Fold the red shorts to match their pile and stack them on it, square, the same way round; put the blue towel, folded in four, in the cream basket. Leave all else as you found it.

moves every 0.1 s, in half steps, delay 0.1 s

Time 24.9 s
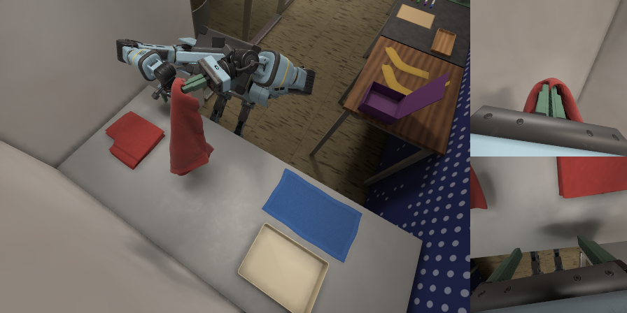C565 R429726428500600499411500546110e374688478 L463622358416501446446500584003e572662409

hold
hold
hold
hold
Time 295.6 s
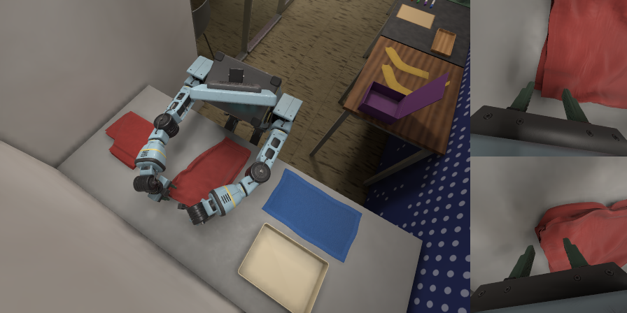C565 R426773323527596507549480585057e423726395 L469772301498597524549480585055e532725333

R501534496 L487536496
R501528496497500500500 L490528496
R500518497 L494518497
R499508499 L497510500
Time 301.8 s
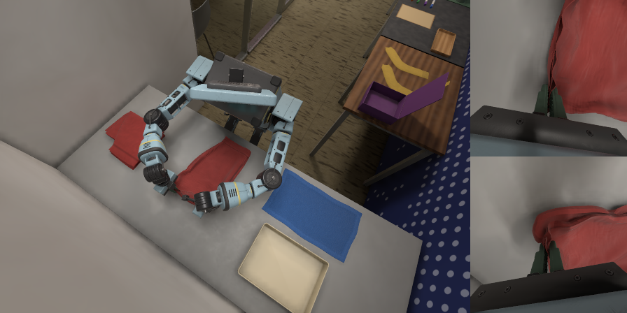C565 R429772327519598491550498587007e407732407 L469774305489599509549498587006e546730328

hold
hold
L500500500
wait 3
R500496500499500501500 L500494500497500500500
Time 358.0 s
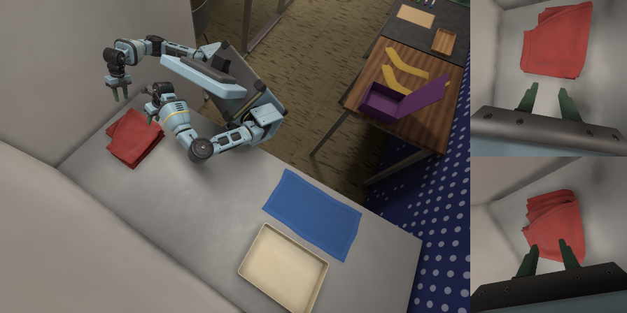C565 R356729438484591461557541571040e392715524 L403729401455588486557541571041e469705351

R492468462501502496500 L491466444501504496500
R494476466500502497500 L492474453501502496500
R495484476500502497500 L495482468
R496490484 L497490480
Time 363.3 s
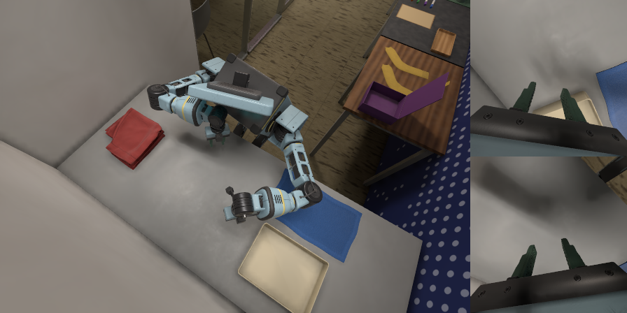C565 R487744378494599490595509529050e418700418 L514744288492600497595509529050e582718308

B492534581
B492535582
B491535582
B491534581
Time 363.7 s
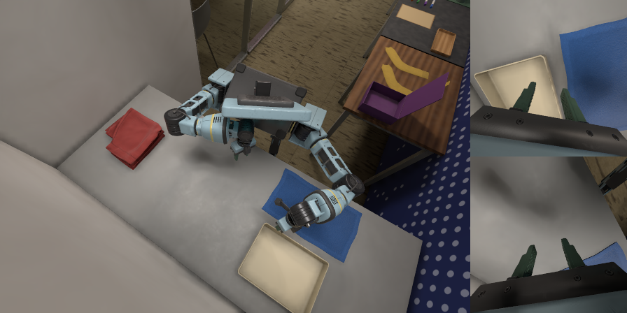C565 R519744361497599489586509551050e442700384 L567744280492600496585509551050e628718316

B492533579
B493531575
B493530571
B494528565
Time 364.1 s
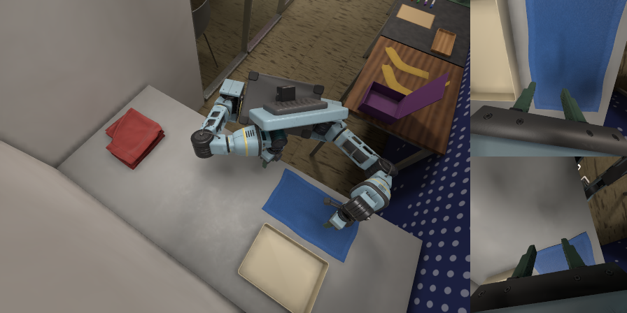C565 R553744353499599488571509569050e473700357 L618744286493600494571509570050e670718335

B495525559
B495522552
B496519545
B497515536
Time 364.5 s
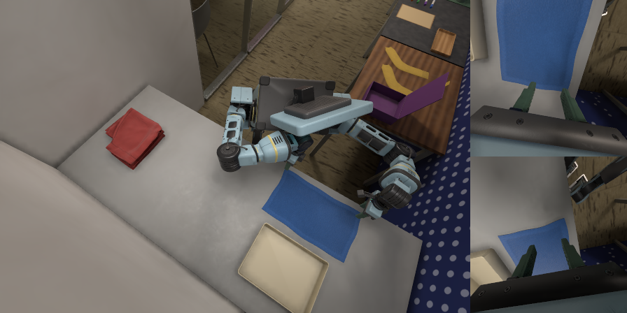C565 R578744353501599488559509581050e501700342 L654744297495600493558509581050e698718356

B498511527
B499507517
B499503508
hold
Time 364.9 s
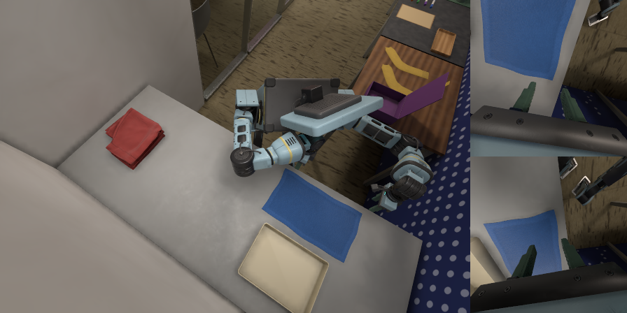C565 R589744354502599488553509585050e514700337 L669744304495600492552509585050e710718367

hold
hold
hold
hold
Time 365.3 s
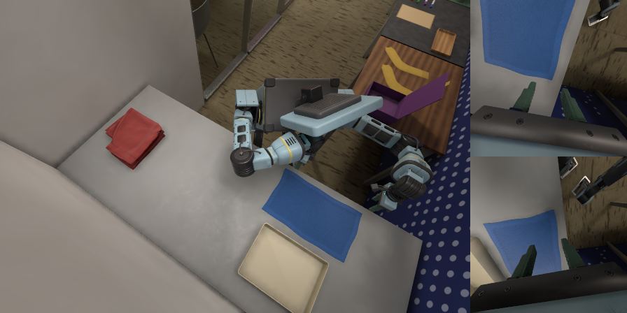C565 R588744354502599488553509585050e515700337 L668744304495600492552509585050e710718368

hold
R500506500500500500494 L500506500500500500494
R499514501 L500514500
R500526503 L500528500
R500536503 L501538499
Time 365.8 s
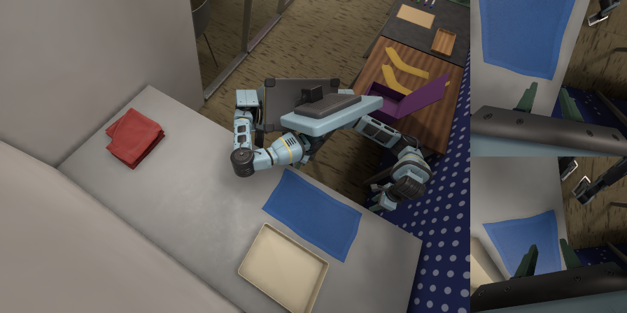C565 R588745354502599488553509585044e515700336 L668745304495600492552509585044e710718368

R499546504501498501500 L501548499
R497554506 L501554499
R500556506 L503558500
R500556506500498500500 L503558500
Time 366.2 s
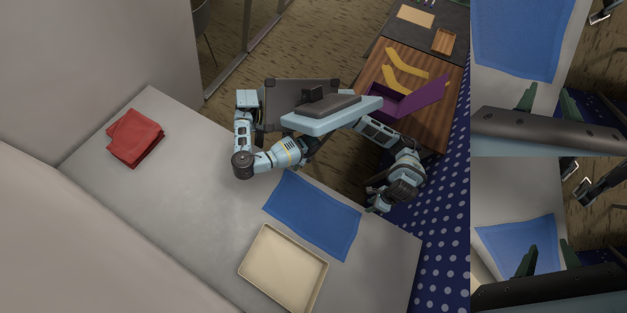C565 R588755355502599489552509585044e515706335 L669755304495600493552509585044e712722369

R500556506 L500556500
R500556506501498501500 L500556500
R499554504 L500556500e504514507
R499554504 L501556499
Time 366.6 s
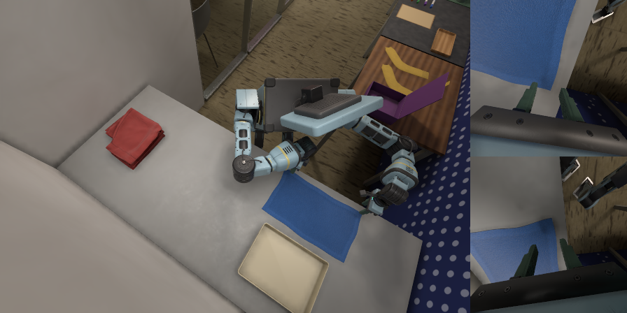C565 R588767356501599489551509586044e516713334 L669767304495600493552509585044e713728371

R500550506 L501550499500502500500
R500542506501498501500 L503544500
R500530503 L503530500
R500518500 L500518500
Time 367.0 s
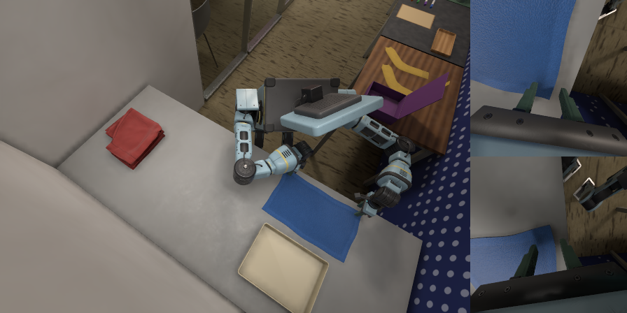C565 R588778357500599490550509586044e517719333 L669778304495600493553509584044e713731372

R500508500 L500508500
hold
L500500500
hold
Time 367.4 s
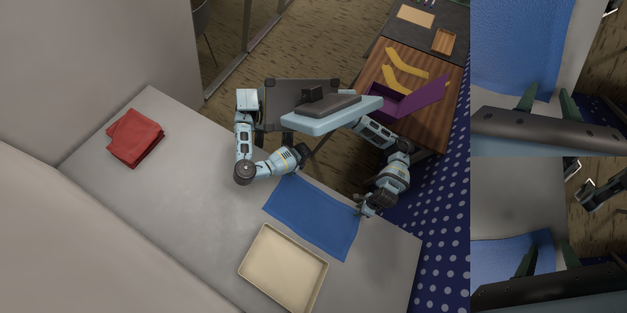C565 R588780357500600490550509586044e517721333 L669781304495600493553509584044e713732372

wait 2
R500502500 L500502500
R500504500 L500504500
R500504500 L500508500
R500504500 L499508499
R500506500 L499506499
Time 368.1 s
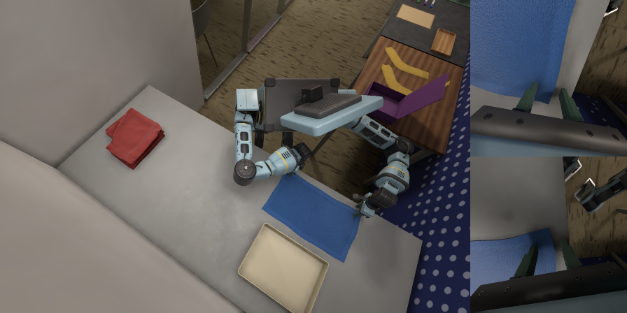C565 R588781357500599490550509586044e517721333 L669782304495600493553509584044e713732372

R500506500 L500506500
R500506500 L500508500
R500506500 L501508499
R499506499 L500506497
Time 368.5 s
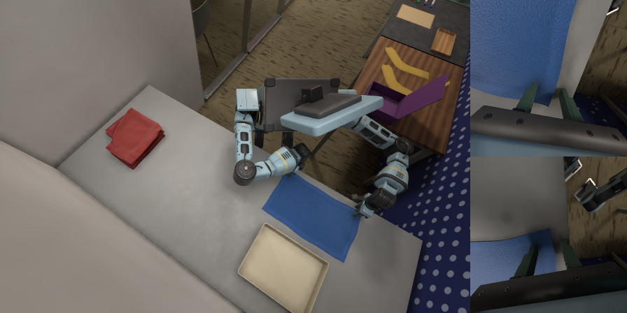C565 R588782357500599490550509586044e517722333 L669783304495600493553509584044e713733372

L500506500
R499506499500500500495 L499508499500500500495
R499506496 L497508497
R497506494499500501495 L496508496500500500495
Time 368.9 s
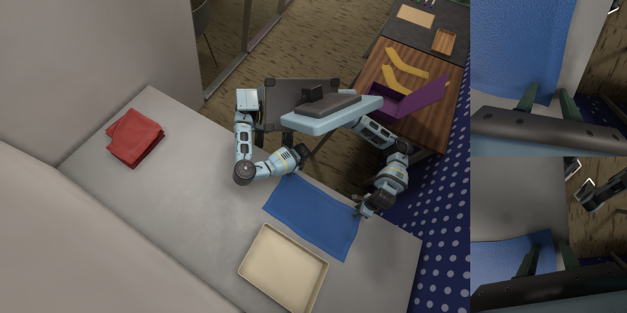C565 R588782357501600490550508586040e517722333 L669784304496600493553508584039e713733372

R496506493499500501494 L496506493499500501494
R496506493500500500495 L494506492
R496506490500500500495 L496506493500500500495
R497504492500500500495 L494506492
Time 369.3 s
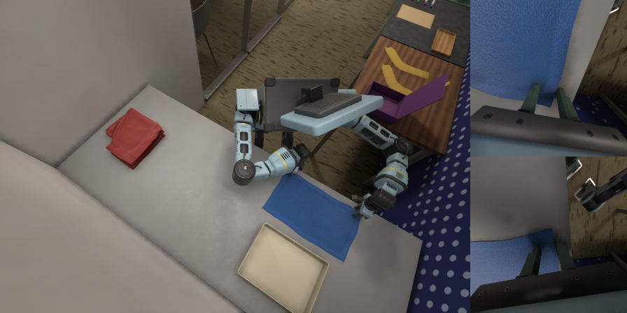C565 R588782356501600490550508586029e516722333 L669784303495600493553509584029e713733371

R496504493499500501495 L496506493499500501495
R497506494500500500495 L497504494
R497506494 L499506496500500500495
R497506494500502500495 L497506494
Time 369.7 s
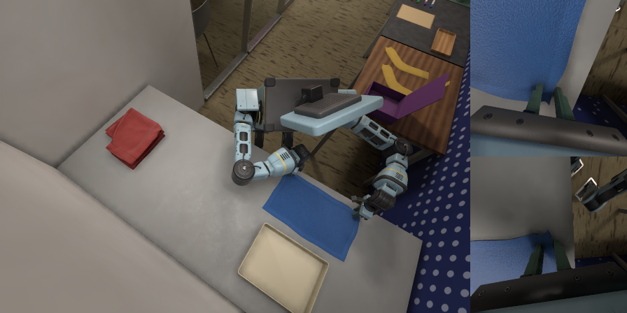C565 R587782355500599490549509586022e516722333 L668784302495600492553509584019e712733370

R497506494 L499506496501498499495
R496506493500500500495 L497506494
R494506489 L494508492500500500495
R493506490501500501497 L494506492
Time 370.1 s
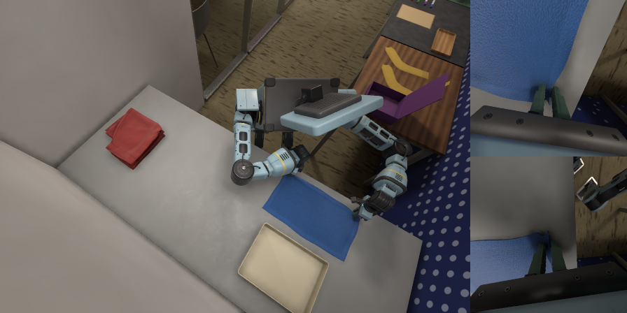C565 R586782354500599489550509586012e515722333 L667784301495600492553509585010e711733369

L497506494501500499497
R497504497500500500497
R499506499 L500508500500500500497
hold
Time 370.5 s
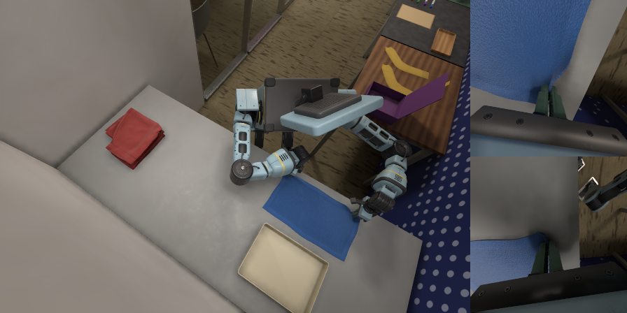C565 R586782353500599489550509586005e514722333 L667784300495600492553509584003e710733368

hold
R500506500503500500497
hold
L501508501503500500504
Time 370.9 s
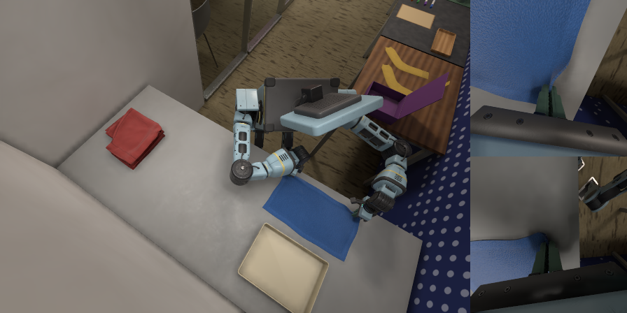C565 R586782353500599490550509586004e514722333 L667784300495600492553510584003e710733369

R500506500500500500504
hold
hold
hold
R497498497 L500500497501500499500
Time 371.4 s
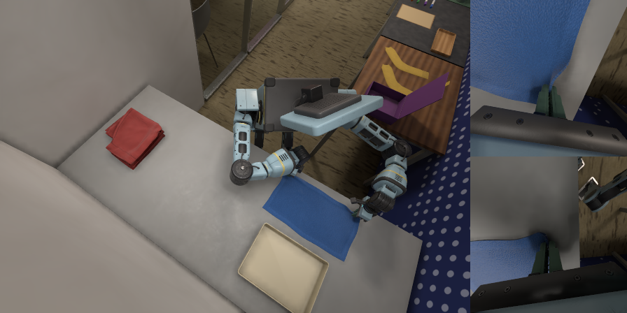C565 R586782353500599489550509586004e514722333 L667784300495600492553509584004e710733368

R496490493503502500500 L497490494
R493478490504502499500 L494476492
R491468489506504497500 L491462489
R491464489 L491458489500502500500
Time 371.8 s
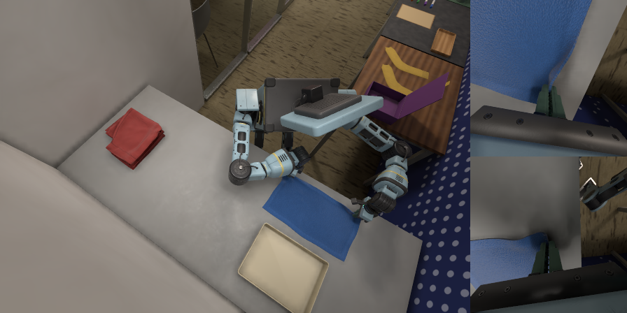C565 R585779351501600492551507586004e512721333 L666780298495600493553509584003e709733367

R491466486503504497500 L491460486
R494472489 L494468489
R496480493504502499500 L496476493
R499488496 L497488497
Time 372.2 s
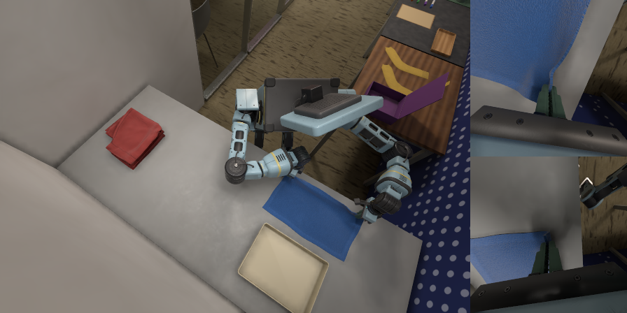C565 R583772349502600494553504585004e508718334 L664772296495600493554509584003e707730364

L499496499
hold
hold
hold
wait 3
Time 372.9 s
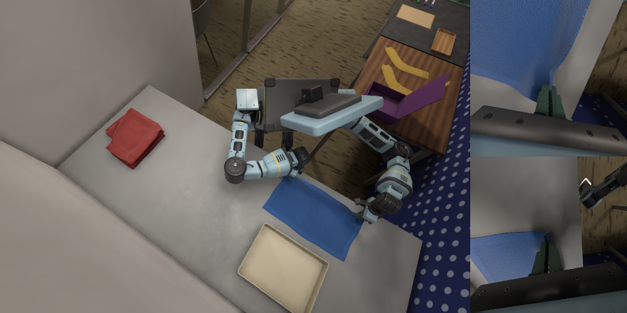C565 R583771348503600495553503585004e507717334 L664771296495600493554509584003e707729364

hold
R499498499 L500498500501500499500
R497494497 L500494497
R494488494501500499500 L497488494
R491482492 L496482493
R489478489503500497500 L494476489501500499500
